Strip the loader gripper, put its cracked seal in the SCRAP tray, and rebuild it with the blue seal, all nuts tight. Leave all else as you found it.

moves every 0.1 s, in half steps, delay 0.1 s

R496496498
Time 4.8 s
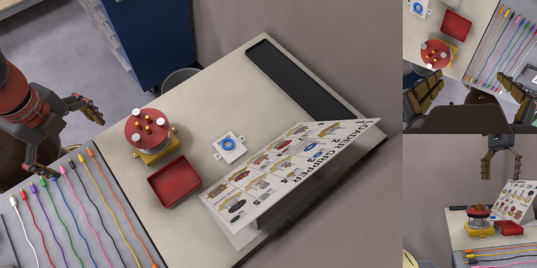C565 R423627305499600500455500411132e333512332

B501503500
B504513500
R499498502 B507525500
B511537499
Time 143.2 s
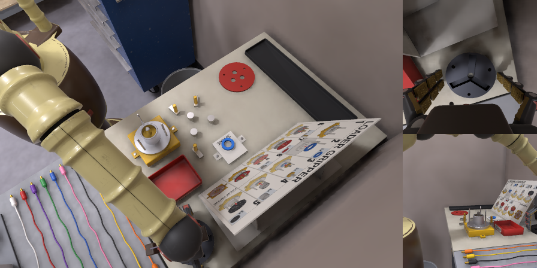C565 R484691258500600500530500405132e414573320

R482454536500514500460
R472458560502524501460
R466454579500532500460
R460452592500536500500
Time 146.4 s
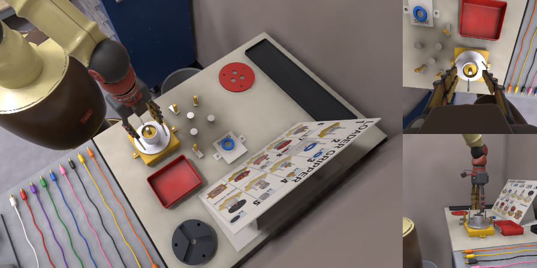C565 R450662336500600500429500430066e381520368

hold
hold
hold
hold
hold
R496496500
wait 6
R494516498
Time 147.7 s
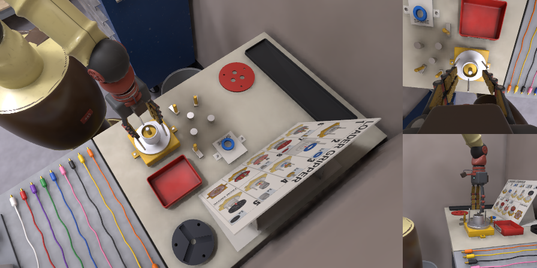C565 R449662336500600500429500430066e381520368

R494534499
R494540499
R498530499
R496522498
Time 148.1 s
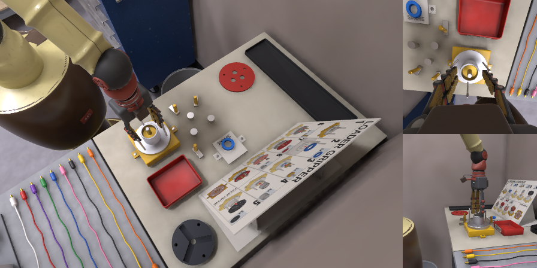C565 R449669336500600500429500430067e384522367

R496518498
R496510498
hold
hold
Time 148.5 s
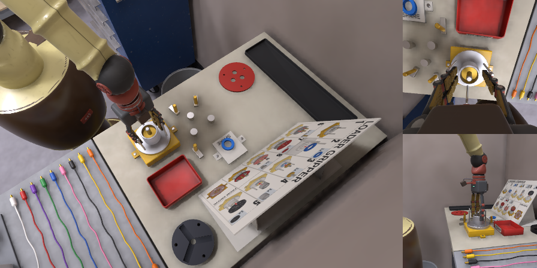C565 R449673336500600500429500430067e386524366

R497496501500500500460
R497498501500500500460
R498498499500500500460
hold
hold
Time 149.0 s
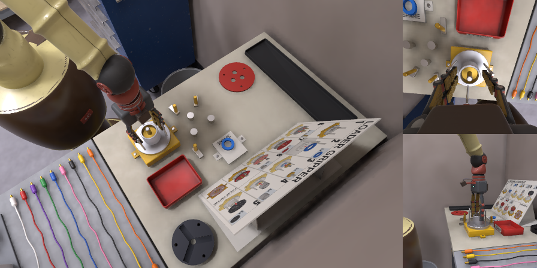C565 R449673336500600500429500430066e387524366

R496496498500500500460
R496496498500500500460
R496496498500500500490
R496496498500500500490
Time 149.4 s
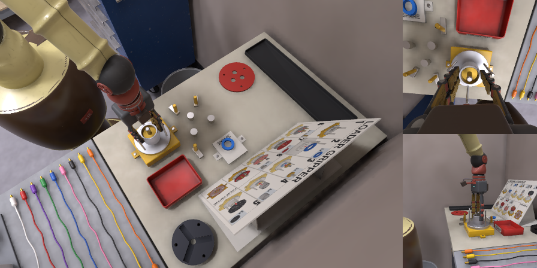C565 R449673336500600500429500430055e387524366

R496496498500500500490
hold
hold
hold
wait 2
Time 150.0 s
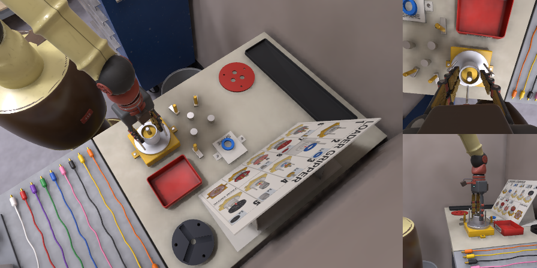C565 R449673336500600500429500430054e387524366

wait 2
R496468498
R496438498
R496408500
R496396500
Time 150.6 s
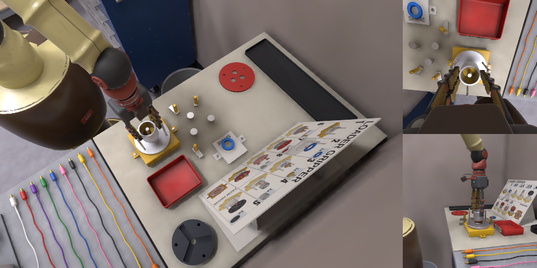C565 R449665336500600500429500430054e383521367

R500396500
R502408501
R512434507
R523458517500502500500
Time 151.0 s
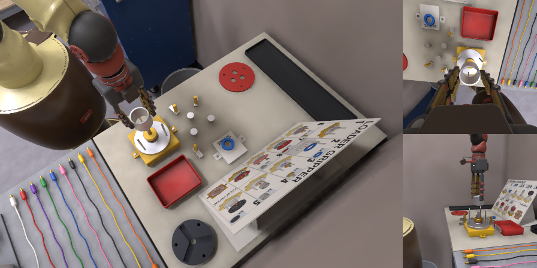C565 R449645336500600500429500430054e373515372

R541490531
R559510541500502500500
R570532550500504500500
R575544552501504498500
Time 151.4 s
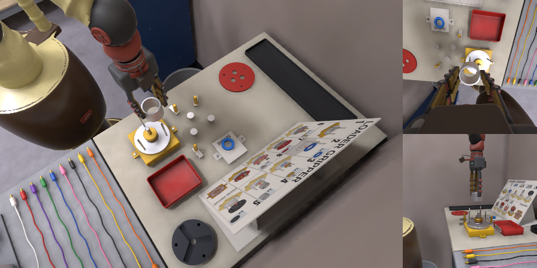C565 R459645343499600499428499431054e377515373

R576550555502504496500
R576550555
R575550554502502496500
R575550554501504498500
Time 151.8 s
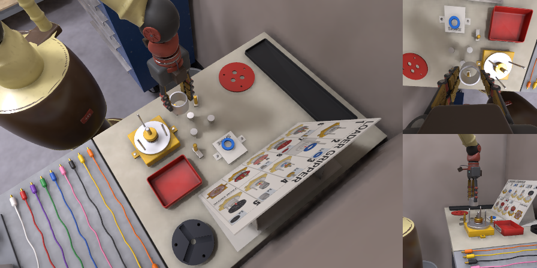C565 R476656354499600500426499433054e392523375

R577550553501504498500
R577550553502504496500
R575552554502504496500
R570552550
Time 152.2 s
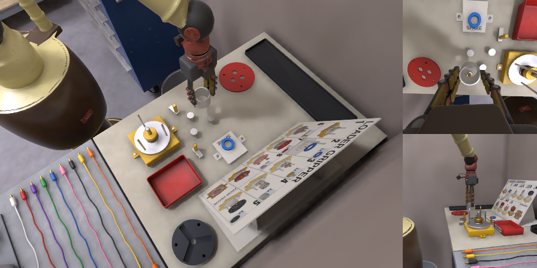C565 R492667365499600500424499435054e408533378

R557552540502502496500
R538548527502502496500
R519538512
R505528504
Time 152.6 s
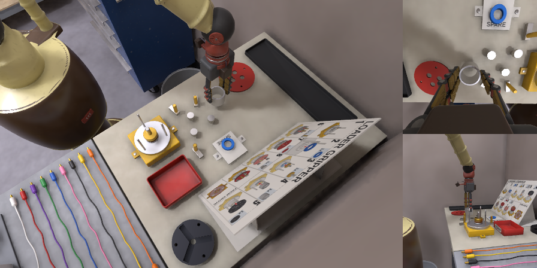C565 R504679373499600500423499436054e420544381

R496522498
R496518498
R496510498
hold
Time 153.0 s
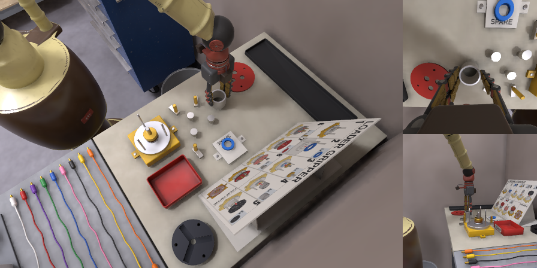C565 R504684373500600500423500436054e422547381

hold
R498498499500500500513
hold
hold
hold
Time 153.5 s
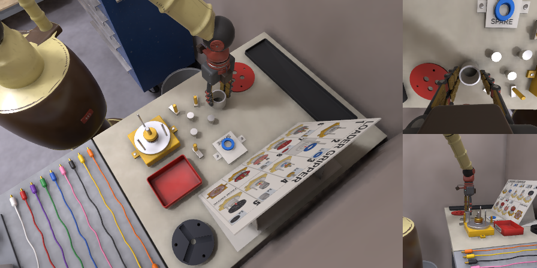C565 R504684373500600500423500436056e423548381

R496496498
hold
hold
hold
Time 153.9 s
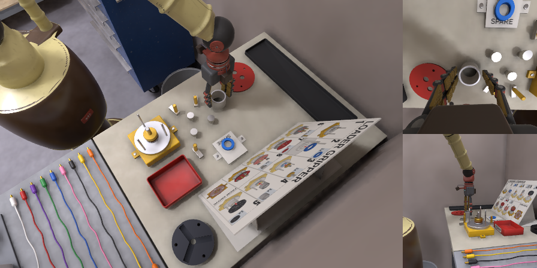C565 R504684373500600500423500436067e422548381

hold
R498470499
R496446500500500500460
R485440495501500498460
R465456489500500500460
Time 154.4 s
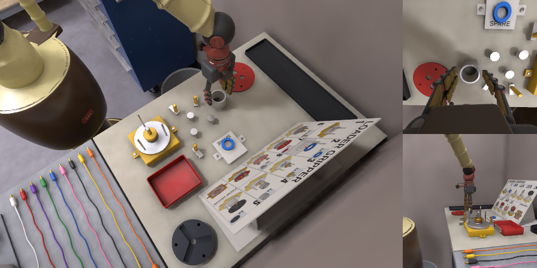C565 R504679373500600500423500436067e420545381

R442462479500498500500
R418462473499496502463
R401460466499496502500
R395460461499496502500
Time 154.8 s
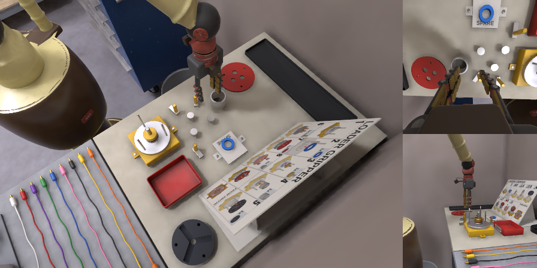C565 R493671370501600500424500435048e411535380

R397460451500496500500
R403462443499496502500
R411460433499496502500
R415462424501496503500
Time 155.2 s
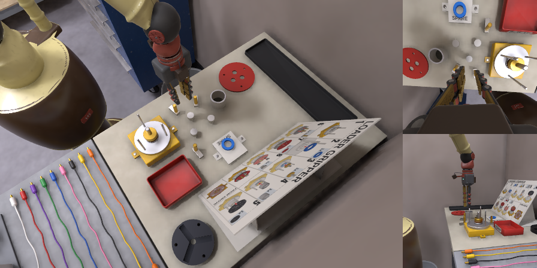C565 R472663360501600500426501433026e394524377

R421462416501496503500
R428466414498496504500
R439472424497496503500
R452482440
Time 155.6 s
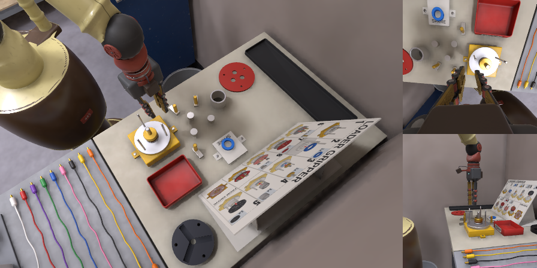C565 R456656344501600501428501431026e381518372

R470502463499498502500
R484518482
R493518495
hold
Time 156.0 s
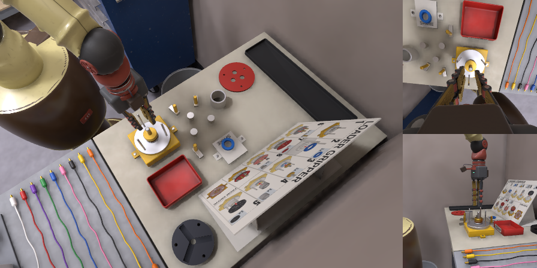C565 R449657336500600501429501430026e378518370

R498496499
hold
R496500498
R496516498
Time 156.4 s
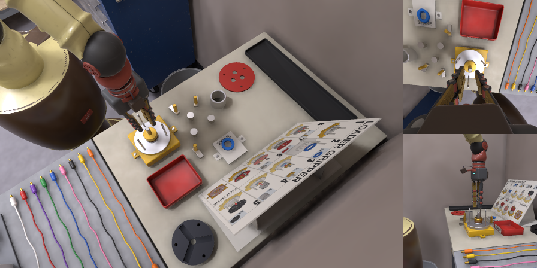C565 R449657336500600500429500430026e378518370

R496534498
R496538498
R496530498
R496522498
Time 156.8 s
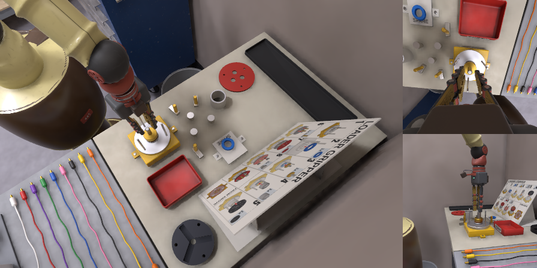C565 R449663336500600500429500430026e382520368

R496518500
R496510498
R498502499
hold
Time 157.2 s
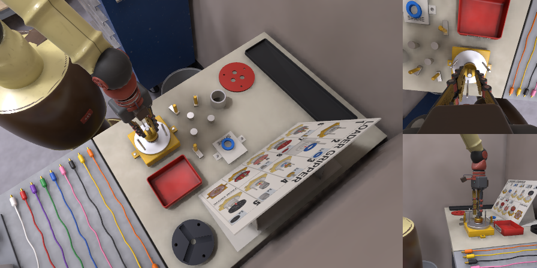C565 R449668336500600500429500430026e384522367

R497496501500500500474
hold
hold
R496498498
hold
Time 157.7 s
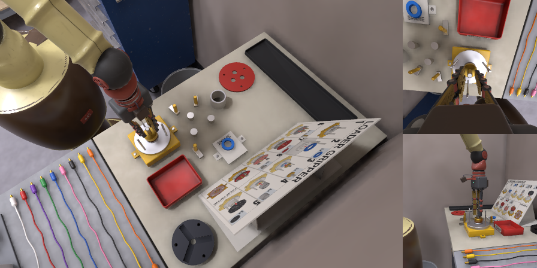C565 R449668336500600500429500430023e384522367

hold
hold
hold
hold
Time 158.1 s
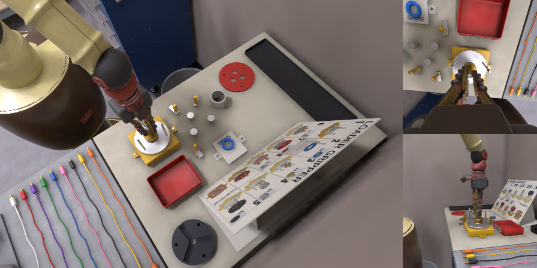C565 R449668336500600500429500430012e384522367

hold
hold
hold
R498468499
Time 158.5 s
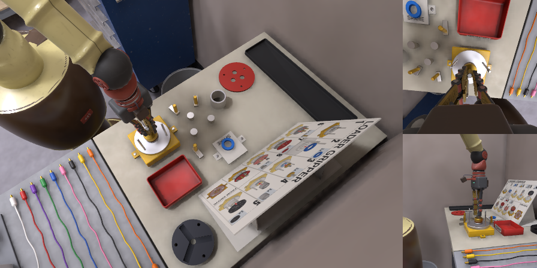C565 R449668336500600500429500430012e384522367

R498436499
R498402499
R497392501
R507404503500502500500
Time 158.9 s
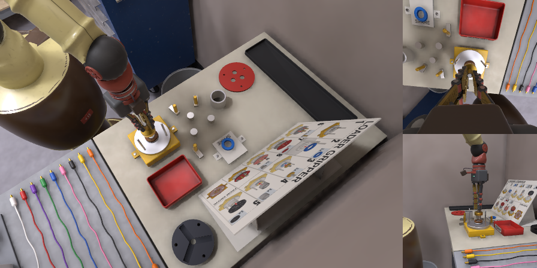C565 R449657336500600500429500430012e378518370

R519428506
R540460513500502500500
R559484519500504500500
R578510527
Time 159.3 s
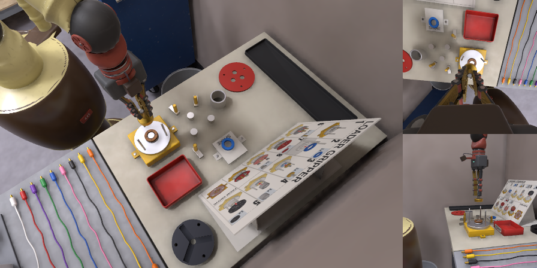C565 R453642338500600500428500430012e374514373

R588530534501504498500
R593542538501504498500
R595544537501504498500
R595542537502504496500
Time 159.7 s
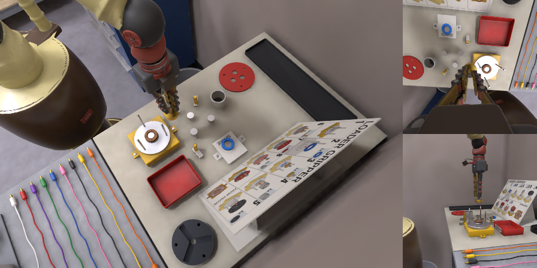C565 R471648344499600500426499433012e389520372

R594542534500506496500
R593542536500506496500
R593544536
R595546537501504498500
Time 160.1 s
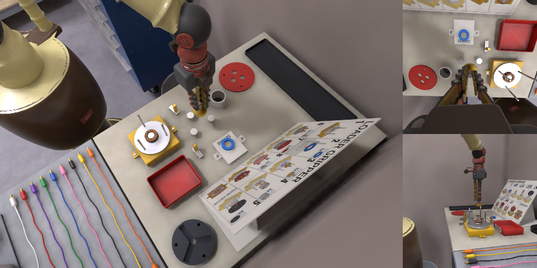C565 R492658351499600500423499436012e406531372

R596544535501504498500
R594546534500506496500
R588546534
R569546526502504496500
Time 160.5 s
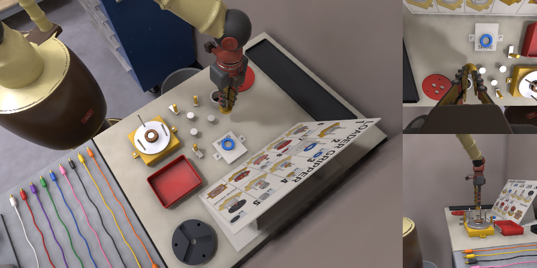C565 R512669359498600500422499438012e423546374

R549544517
R525536509
R506528502500502496500
R498520499
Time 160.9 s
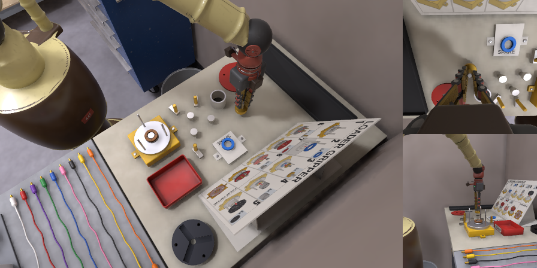C565 R524679363499600500420499439012e432558376

R494518498
hold
R498502499
R498498499
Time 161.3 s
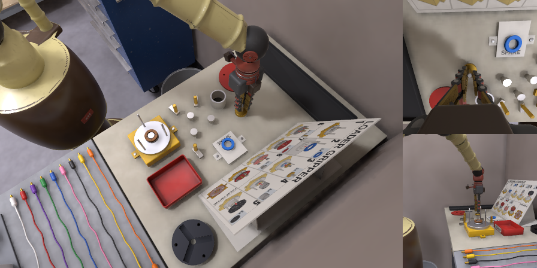C565 R524683363500600500420500440012e433560376

hold
R498498499500500500514
hold
hold
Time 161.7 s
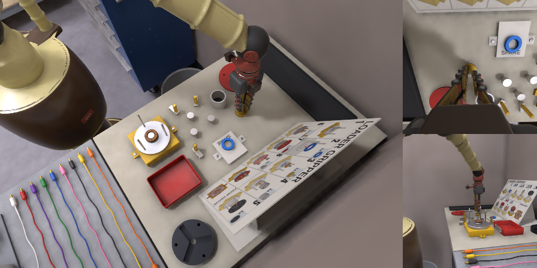C565 R524683363500600500420500440012e433561376

hold
hold
hold
hold
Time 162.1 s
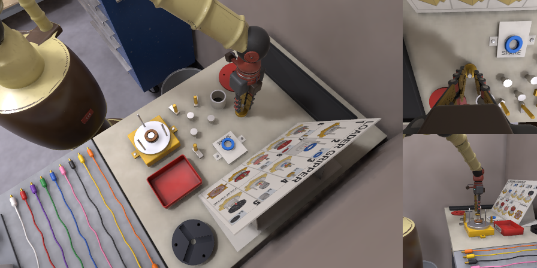C565 R524684363500600500420500440026e433561376

hold
hold
R496470498
R494442498500498500527
R487418494
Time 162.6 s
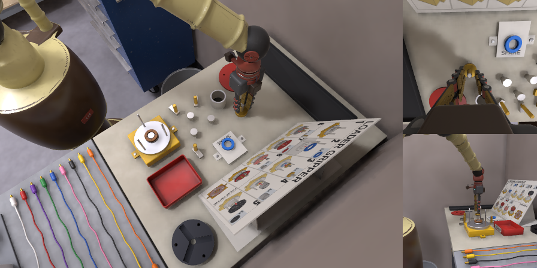C565 R524682363500600500420499440026e433560376

R469420491500498500500
R449428482500496500500
R431440474
R412456466502496501500
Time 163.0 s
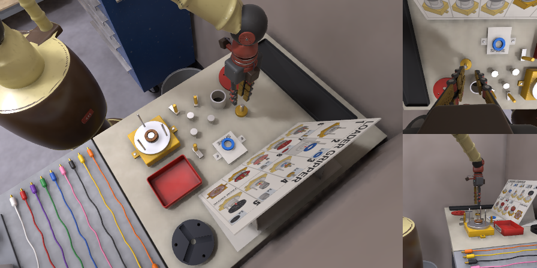C565 R519667362501600500421500438029e425548376

R403466462501496503500
R397474460499494502500
R397474462499494502500
R397476462
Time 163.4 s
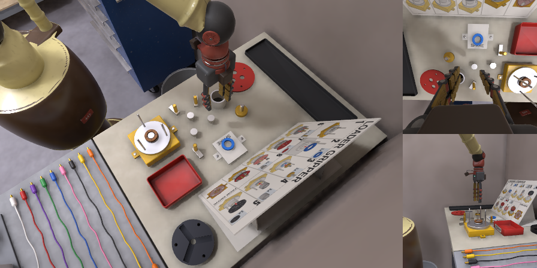C565 R500660354501600500423501436053e411535373

R397476462499496502500
R397476462499496502500
R397476460501494503500
R397476460
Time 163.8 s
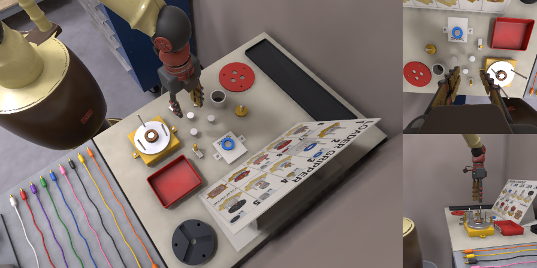C565 R479655347501600500425501433053e395525372

R399480461499496502500
R404488465499496502500
R415500470499496502500
R440518476499496502500
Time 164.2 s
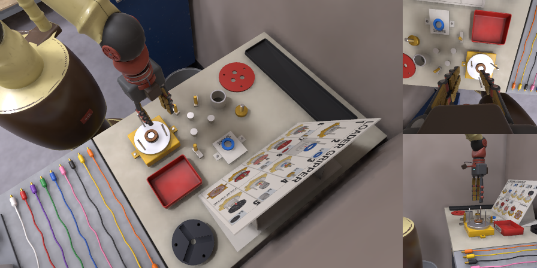C565 R458652339501600500428501431053e381518371

R463536484
R484554491
R494564498
R497560501
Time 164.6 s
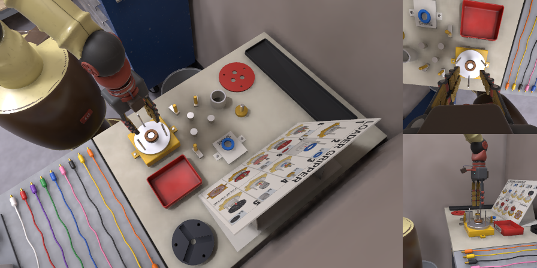C565 R449659336501600500429501430053e379519369

R496546500
R496522498
hold
hold
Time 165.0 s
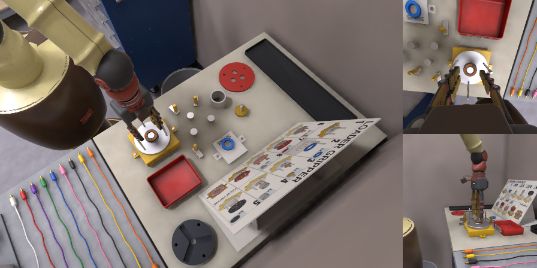C565 R449669336500600500429500430053e385523367

hold
hold
hold
hold
R496510500
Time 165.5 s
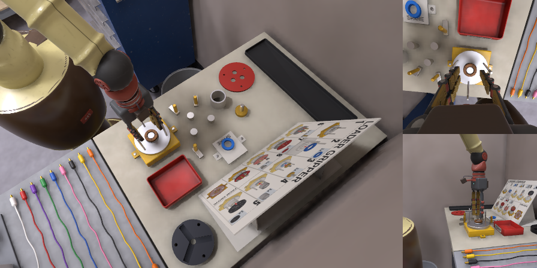C565 R449669336500600500429500430053e385523367

R496524500
R496528498
R499520497
R496516498
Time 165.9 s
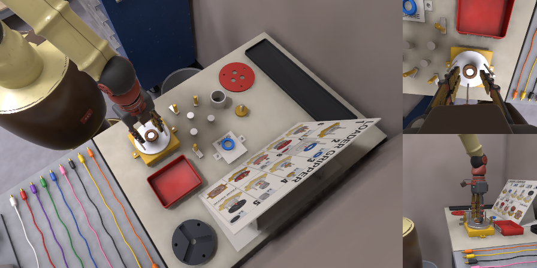C565 R449674336500600500429500430053e387525366

R496514500
R496508500
hold
hold
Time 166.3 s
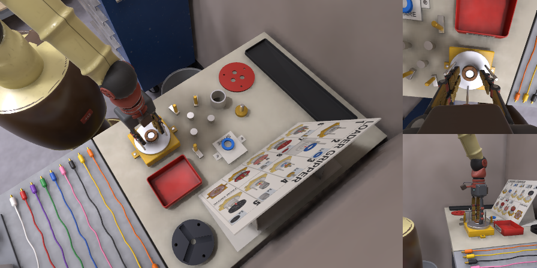C565 R449677336500600500429500430053e389526365

R498496499500500500460
R498496499500500500460
R498498499500500500460
hold
R496498498500500500460
R496496498500500500460
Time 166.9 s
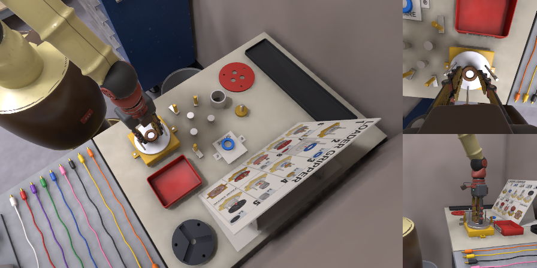C565 R449677336500600500429500430042e389526365

R498496499500500500490
R498496499500500500490
R497496501500500500490
hold
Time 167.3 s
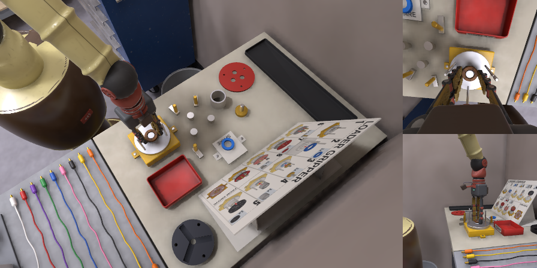C565 R449677336500600500429500430041e389526365

hold
R496498498
hold
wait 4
R498468499
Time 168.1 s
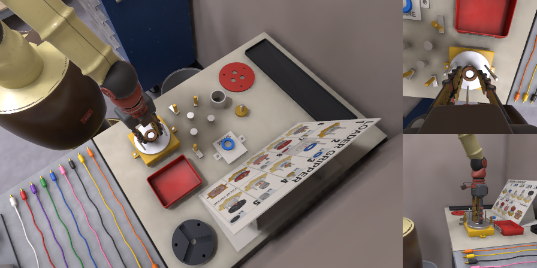C565 R449677336500600500429500430040e389526365

R498436499
R496404498
R496398500
R496410498
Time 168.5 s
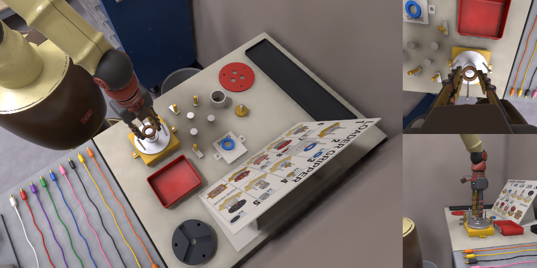C565 R449666336500600499429500430040e383521368

R501434494
R511464479
R521490461
R532518437500498500500
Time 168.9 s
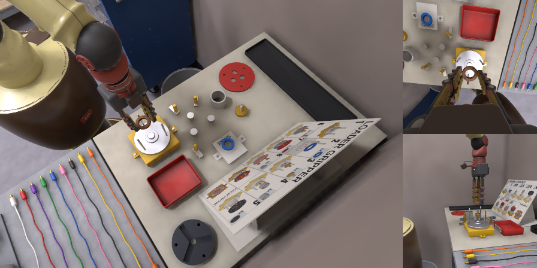C565 R450652334500600500429500430040e377517370

R541536422
R544546414
R546550413
R546552415499498497500
